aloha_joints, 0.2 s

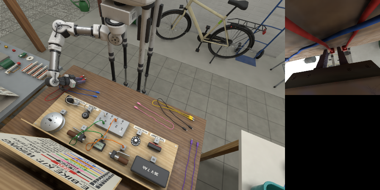R joints 70 95 -122 96 -53 102 -145, 510 -186 815, -77 26 -57, -32 -95 0, 30. Torso joints 641. Base. Camera 973 469 1658, -54 -16 -83, -40 91 9
[1.230, 1.666, -2.137, 1.668, -0.933, 1.778, -2.536, 0.27, 0.641, 0.000, 0.000, 0.000]

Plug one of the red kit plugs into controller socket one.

[1.230, 1.664, -2.138, 1.669, -0.937, 1.774, -2.538, 0.00, 0.640, 0.000, 0.000, 0.000]
